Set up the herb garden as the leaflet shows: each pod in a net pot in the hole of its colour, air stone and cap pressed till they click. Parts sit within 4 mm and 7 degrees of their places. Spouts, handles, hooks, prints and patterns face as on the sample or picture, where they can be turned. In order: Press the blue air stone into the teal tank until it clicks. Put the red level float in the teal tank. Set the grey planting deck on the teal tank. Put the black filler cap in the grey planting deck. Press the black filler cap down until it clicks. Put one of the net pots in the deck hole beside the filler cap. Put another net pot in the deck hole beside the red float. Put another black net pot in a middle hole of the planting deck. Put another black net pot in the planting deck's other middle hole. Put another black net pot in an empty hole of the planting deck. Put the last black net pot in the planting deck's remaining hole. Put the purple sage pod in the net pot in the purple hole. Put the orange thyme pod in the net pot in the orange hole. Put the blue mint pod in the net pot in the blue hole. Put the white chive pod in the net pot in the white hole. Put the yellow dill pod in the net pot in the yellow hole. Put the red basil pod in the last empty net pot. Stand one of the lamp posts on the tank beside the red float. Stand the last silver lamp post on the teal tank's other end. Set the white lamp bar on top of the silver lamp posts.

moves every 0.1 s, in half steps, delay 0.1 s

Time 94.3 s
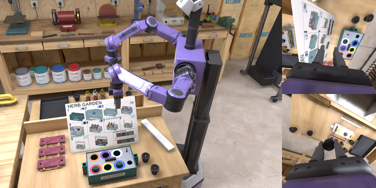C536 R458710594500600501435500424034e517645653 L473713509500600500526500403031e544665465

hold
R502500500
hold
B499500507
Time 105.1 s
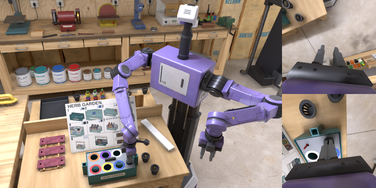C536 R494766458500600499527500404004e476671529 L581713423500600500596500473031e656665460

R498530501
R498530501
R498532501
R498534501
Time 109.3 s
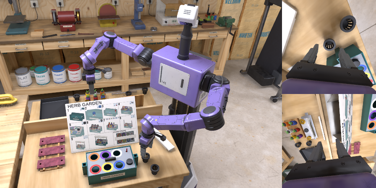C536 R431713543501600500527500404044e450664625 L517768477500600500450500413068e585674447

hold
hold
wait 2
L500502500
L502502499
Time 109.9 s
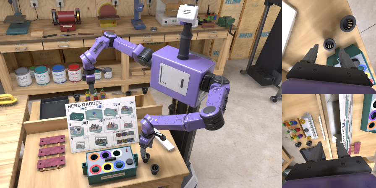C536 R431713543501600500527500404044e450664625 L517768477500600500450500413068e585674447

hold
hold
hold
L499514498
L497530499
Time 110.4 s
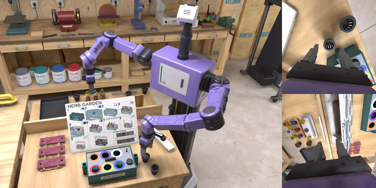C536 R431713543501600500527500404044e450664625 L517768477500600500450500413068e585674447

L497546499502500499500
L499550498
L501546497
L500534500e497526503
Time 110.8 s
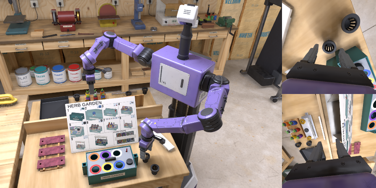C536 R431713543501600500527500404044e450664625 L517775476500600500450500413068e583677447

Re500502500 L501518502
R501500502 L501508502
hold
hold
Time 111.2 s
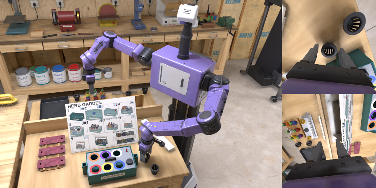C536 R431714544501600500527500404044e450664625 L517780476500600500450501413068e583681448

hold
L500500500500500500478
hold
hold
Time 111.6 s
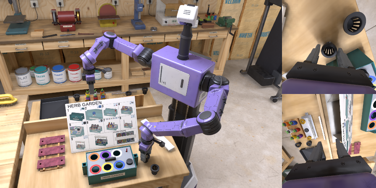C536 R431713544501600500527500404044e450664625 L517780476500600500450500413047e583681447

hold
L500496500
L500478500
L500454500
L500424500500506500500
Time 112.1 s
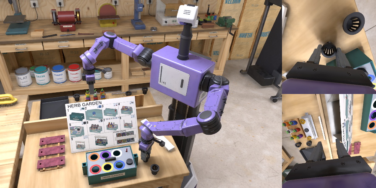C536 R431713544501600500527500404044e450664625 L517777476500600500450500413048e583681447

L499402498500514500500
L497388497500528500500e522438496
L491384493500538500500e521446499
L466400478500548500500e505466502
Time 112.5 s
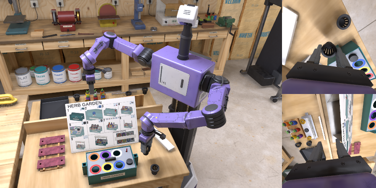C536 R431713544501600500527500404044e450664625 L517760476500600500441500419048e586671446

L439422461500552500500e479488508
L414456446500550500500e454510515
L402480438500548500500e439528520
L397496434500544500500e431536528
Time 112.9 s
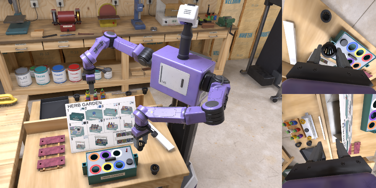C536 R431713544501600500527500404044e450664625 L506747469500600500420500440048e584667447

L397500434500542500500e421542535
L399506435498540501500e420542544
L406512441499538503500e419542551
L433524457499528503500e438540544
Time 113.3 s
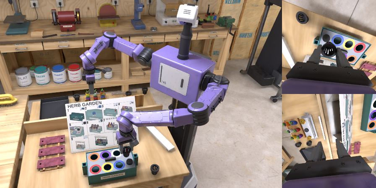C536 R431713544501600500527500404044e450664625 L487748457501600501407501464048e571674453

L461532476499516503500
L485528488
L496518495
L499506498498500501500
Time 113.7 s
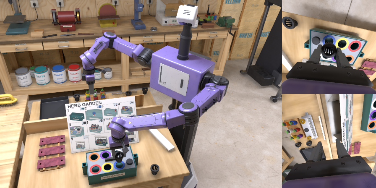C536 R430713544501600500527500404044e450664625 L480752453500600501404500473048e562680460

hold
hold
hold
hold
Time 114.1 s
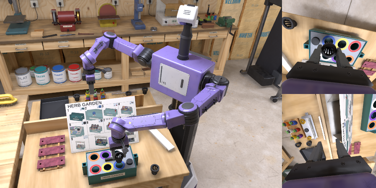C536 R431713544501600500527500404044e450664625 L480753453500600500404500473048e562680460

L502518499
L501538502500502500500
L501558502
L499564503
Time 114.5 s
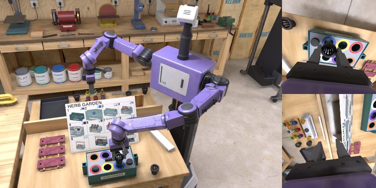C536 R431713544501600500527500404044e450664625 L480757453500600500404500474048e561682461

L500562500
L500554500
L502540499e497528510
L500528500
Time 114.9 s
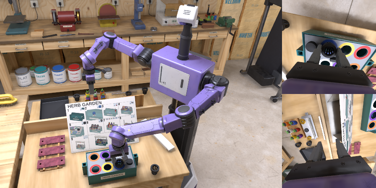C536 R431713544501600500527500404044e450664625 L480767453500600500403501474048e560687463

L501516502
L500508500
hold
hold
L500500500500500500506
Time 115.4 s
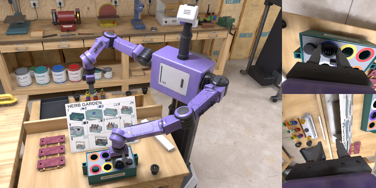C536 R431713544501600500527500404044e450664625 L480770453500600500403500474048e559690464

hold
L500498500
L500478500
L504456500
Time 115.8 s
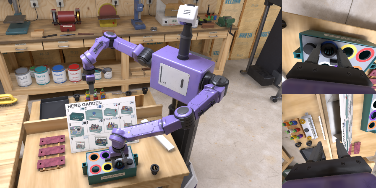C536 R431713544501600500527500404044e450664625 L480770453500600500403500474054e559690464

L522440501
L546440502
L578462503e583462435
L605486506500500500514e601470433
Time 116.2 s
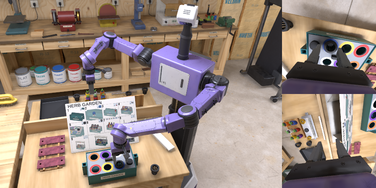C536 R430714544501600500527500404044e450664625 L483762453500600500403500474054e564684459

L620504507e609480438
L624510507e611484448
L625512509
L623512510
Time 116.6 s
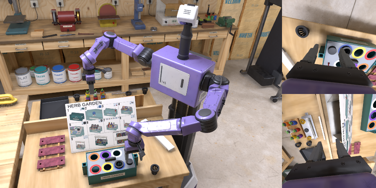C536 R431713543501600500527500404044e450664625 L500760454499600499403499474068e582679448

L619516509
L612524508e599502485
L581532506
L546536504
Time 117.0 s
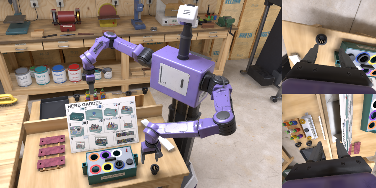C536 R431713544501600500527500404044e450664625 L521762455499600499403499474068e601677443

L518528502
L504518500
hold
hold
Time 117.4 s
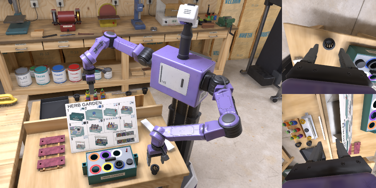C536 R431713543501600500527500404044e450664625 L529768456500600500403500474068e605679443

hold
L502514499
L500530500
L500546500
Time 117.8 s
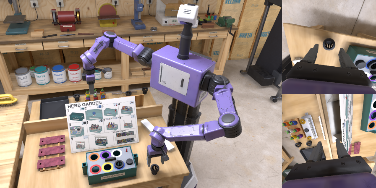C536 R431713544501600500527500404044e450664625 L529769456500600500403500474068e605680443

L500550500e492530503
L500544500
L502534499
L500518500
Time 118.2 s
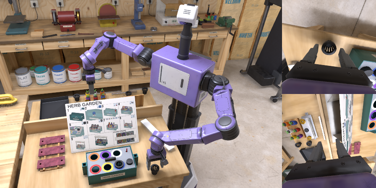C536 R431714544501600500527500404044e450664625 L529776456500600500403500474068e603684443

hold
L500502500
hold
hold
